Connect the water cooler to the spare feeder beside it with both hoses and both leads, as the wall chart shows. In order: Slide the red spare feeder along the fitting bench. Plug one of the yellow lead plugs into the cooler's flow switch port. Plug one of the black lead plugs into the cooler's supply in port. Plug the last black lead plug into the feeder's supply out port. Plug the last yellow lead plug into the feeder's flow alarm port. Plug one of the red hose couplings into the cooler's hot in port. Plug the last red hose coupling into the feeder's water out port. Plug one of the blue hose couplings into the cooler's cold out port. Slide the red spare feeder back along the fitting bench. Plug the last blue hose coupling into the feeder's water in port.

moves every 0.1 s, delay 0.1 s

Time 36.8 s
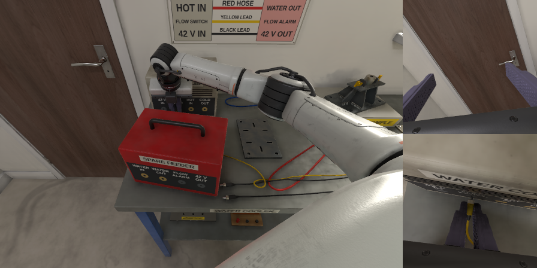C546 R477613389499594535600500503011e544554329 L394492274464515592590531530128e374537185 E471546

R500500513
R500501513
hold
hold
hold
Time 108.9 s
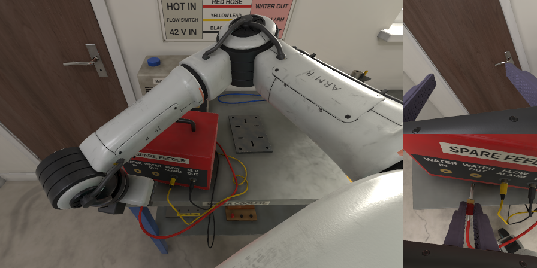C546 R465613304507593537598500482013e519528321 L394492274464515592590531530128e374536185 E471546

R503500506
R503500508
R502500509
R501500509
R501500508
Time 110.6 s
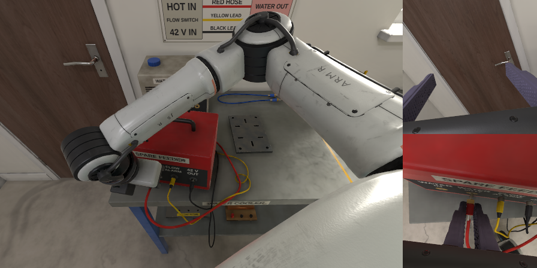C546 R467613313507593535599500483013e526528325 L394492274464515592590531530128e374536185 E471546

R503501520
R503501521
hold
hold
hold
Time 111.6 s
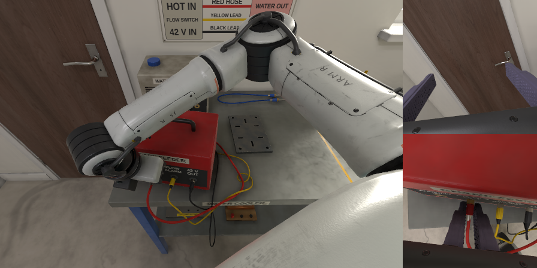C546 R468613315507593536598500482013e527528325 L394492274464515592590531530128e374536184 E471546

hold
R500499499500500500517
R500499500
R500499501
hold
hold
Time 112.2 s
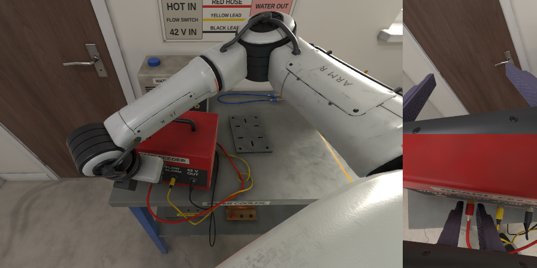C546 R468613315506593537598500483030e527528325 L394492274464515592590531530128e374536185 E471546

hold
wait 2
R500493497
R500485494
R503477490500501499500
R508472485500503498497
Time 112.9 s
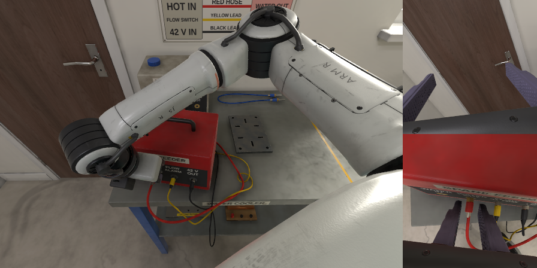C546 R468609314507593537598500482030e527526325 L394492274464515592590531530128e374536185 E471546

R520472477499506497500e500481496
R532475470499509496500
R542479470498512495500
R547482474497513494500e513481500
R551487484496513494500e521478500
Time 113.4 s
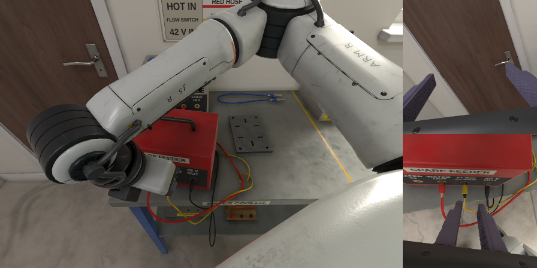C546 R483595300517593533595494468027e528518324 L394492274464515592590531530128e374536185 E471546

R554492493496514494500e531477502
R556496502496514494500e540482504
R555498510496513494500e548492506
R553499517496513495500
R551500521497514496500
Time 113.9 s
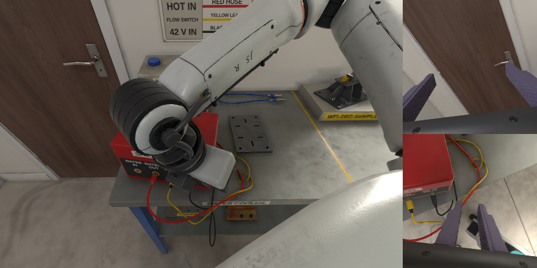C546 R512591300532592521583483447027e547507326 L394492274464515592590531530128e374536185 E471546

R549500526499514497500
R546500530500513498500
R543499533500513498500
R542499535500514498500
R542500536501513498500e546512484
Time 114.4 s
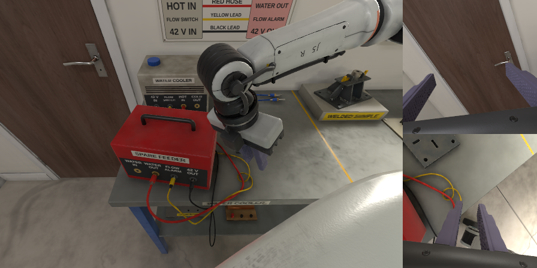C546 R537591315539591510567479428027e580513324 L394492274464515592590531530128e374536185 E471546

R542501536502512499500e541512482
R541502537503512499500e537514482
R540504538504512499500e531515483
R539505539504511499500e525515485
R539505540505510500500e522514485
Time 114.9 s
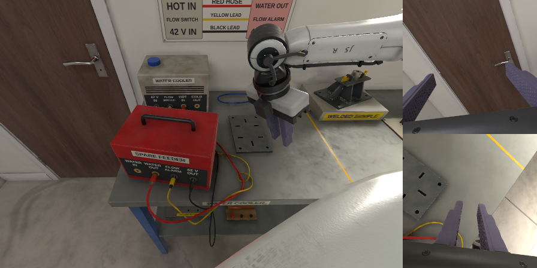C546 R559592335541591503548481414027e602521315 L394492274464515592590531530128e374536185 E471546

R539506540506510500500e519513486
R539507540506509500500
R539508540506509500500
R539507540506510500500
R539507540506510500500
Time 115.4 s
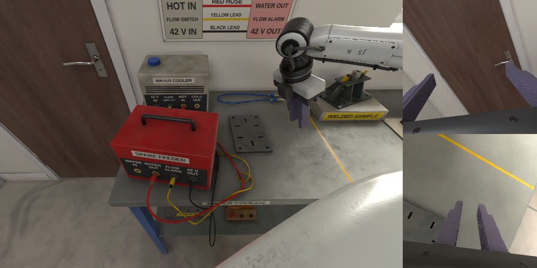C546 R579595356540591504531490406027e611528308 L394492274464515592590531530128e374536185 E471546

R539507540506509500500
R535506536505508500500
R530505531505507500500
R523504524504505499500
R517503517503503499500
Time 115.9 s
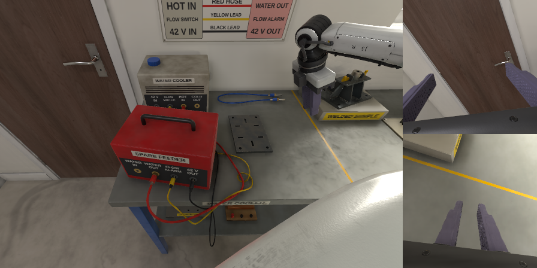C546 R597598374540592504516498401027e612529308 L394492274464515592590531530128e374536185 E471546

R509502510
hold
R501500501501500500500
hold
B500500501
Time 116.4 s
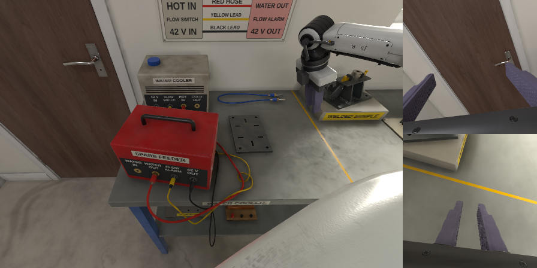C546 R600599377540591505514500401027e611529309 L394492274464515592590531530128e374536185 E471546

B505500510
B513500527
R498500501 L498501501 B521501545
R496500502 L497502501 B527502556
B529502559
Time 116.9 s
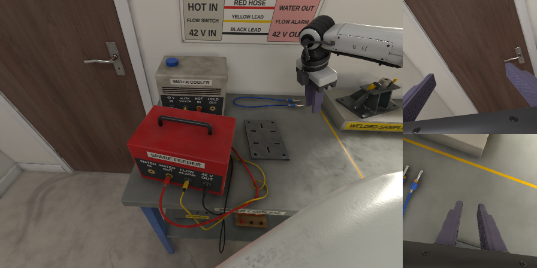C546 R600599377540592506514500401027e614529305 L394492274464515592590531530128e374536186 E471546

B526501554
B519500542
R502500499 B511500525
hold
R503500498 L502499500
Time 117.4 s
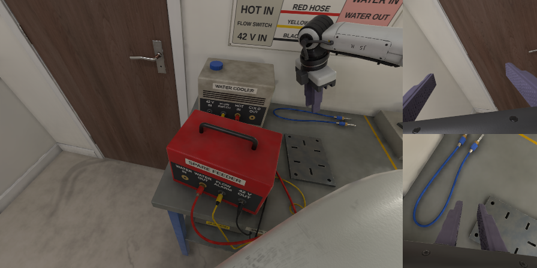C546 R600599377541591505514499401027e611529308 L394492274464515592590531530128e374536184 E471546

R502500499
hold
hold
L499500500
hold
